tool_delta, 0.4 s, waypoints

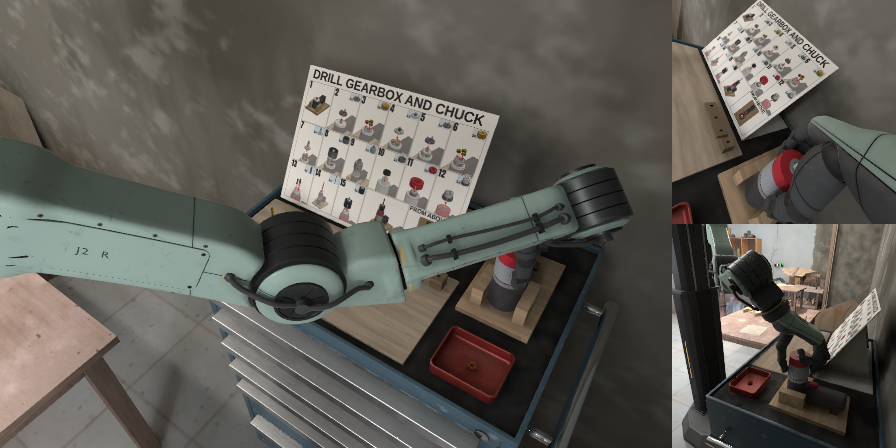R 261 599 551, 0 100 0, 8 0 100, 56, tips 20 18 149, 31 93 150, 9 94 150, -13 48 80. Base. Camera 711, -3 67 74, 100 5 0

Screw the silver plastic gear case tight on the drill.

R500499499500500486480t500515498i499491499m499491498r500500498 B500500500
